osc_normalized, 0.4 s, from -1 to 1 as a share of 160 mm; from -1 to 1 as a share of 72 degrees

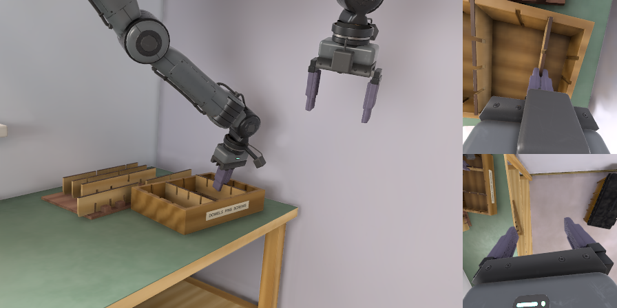R 520 -37 336, 12 19 -97, 56 -82 -9, 94. L 547 416 51, -9 33 -94, 96 28 0, 5. Base. Camera -81 -644 420, 52 83 -22, 86 -51 8

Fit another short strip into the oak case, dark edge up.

[0.000, 0.000, 0.000, 0.000, 0.000, 0.000, -1.00, -0.006, -0.003, -0.022, 0.000, 0.000, 0.000, 1.00, 0.000, 0.000, 0.000]
